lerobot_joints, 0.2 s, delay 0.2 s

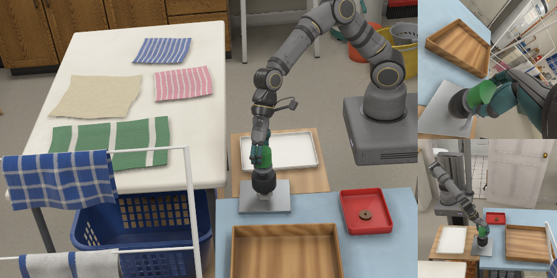R joints 9 32 50 93 -5 34 -35, 463 308 162, 0 -1 -100, 39 92 -1, 44, tips 13 10 104, 17 68 105, 3 66 105. Torso joints 576. Base. Camera 467 1647 1221, 8 -80 -59, -99 -3 -10
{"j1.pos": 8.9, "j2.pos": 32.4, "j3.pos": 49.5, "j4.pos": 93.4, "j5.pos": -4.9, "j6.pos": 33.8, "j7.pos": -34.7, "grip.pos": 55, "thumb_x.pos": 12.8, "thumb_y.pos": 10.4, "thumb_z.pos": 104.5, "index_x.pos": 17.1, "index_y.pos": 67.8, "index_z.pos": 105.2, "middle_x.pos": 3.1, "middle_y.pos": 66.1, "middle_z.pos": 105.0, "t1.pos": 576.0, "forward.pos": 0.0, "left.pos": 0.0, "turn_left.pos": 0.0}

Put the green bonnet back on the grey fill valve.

{"j1.pos": -35.0, "j2.pos": 19.0, "j3.pos": 6.8, "j4.pos": 101.0, "j5.pos": -33.6, "j6.pos": 29.9, "j7.pos": 48.7, "grip.pos": 37, "thumb_x.pos": 15.1, "thumb_y.pos": 28.2, "thumb_z.pos": 101.0, "index_x.pos": 16.1, "index_y.pos": 55.2, "index_z.pos": 103.2, "middle_x.pos": 4.5, "middle_y.pos": 59.7, "middle_z.pos": 103.9, "t1.pos": 575.5, "forward.pos": 0.0, "left.pos": -0.1, "turn_left.pos": 0.0}
